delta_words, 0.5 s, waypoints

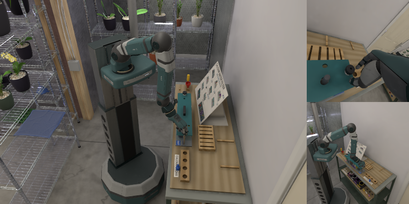R 139 1094 1048, 13 99 7, 64 -3 -77, 20, tips 15 23 124, 15 71 125, 6 43 74. Base. Camera 1236, -2 63 77, 100 3 0

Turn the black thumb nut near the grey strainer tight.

R right 32 down 1 away 19 ccw 4 tipleft 1 close 1t500500500i500500500m500500499 B500500500
